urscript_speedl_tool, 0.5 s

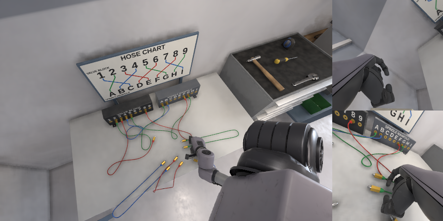R 157 888 213, -12 99 1, 5 0 100, 12, tips 15 27 109, 23 65 110, 5 43 74, -11 41 66, -27 38 59. L -373 600 -200, -49 86 12, 63 45 -64, 12, tips 16 -28 108, 23 -66 109, 5 -43 74, -11 -40 66, -27 -38 59. Base. Head -58 62. Camera 896, 0 88 47, 100 0 0

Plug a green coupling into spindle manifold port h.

speedl(in_tool([0.027, -0.006, 0.018, 0.00, 0.00, 0.00]), a=5) # right
rq_move(223) # right
set_thumb([0.000, 0.000, 0.000]) # right
set_index([0.000, 0.000, 0.000]) # right
set_middle([0.000, 0.000, 0.000]) # right
set_ring([0.000, 0.000, 0.000]) # right
set_little([0.000, 0.000, 0.000]) # right
speedl(in_tool([0.000, 0.000, 0.000, 0.00, 0.00, 0.00]), a=5) # left
rq_move(224) # left
set_thumb([0.000, 0.000, 0.000]) # left
set_index([0.000, 0.000, 0.000]) # left
set_middle([0.000, 0.000, 0.000]) # left
set_ring([0.000, 0.000, 0.000]) # left
set_little([0.000, 0.000, 0.000]) # left
set_base([0.000, 0.000, 0.000])
set_head([0.00, 0.00])
